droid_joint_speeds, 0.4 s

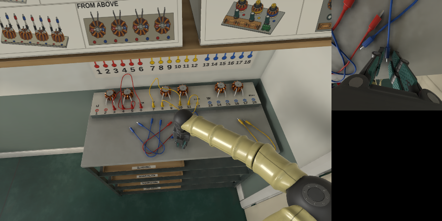R joints 115 42 52 107 103 66 64, 720 -206 24, 0 0 -100, -13 -99 0, 22. Torso joints 592. Base. Camera 302 -233 965, 53 13 -84, 20 -98 -3

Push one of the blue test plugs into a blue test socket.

[-0.05, -0.06, 0.02, -0.18, 0.05, 0.01, -0.12, 0.81, 0.000, 0.000, 0.000, 0.000]
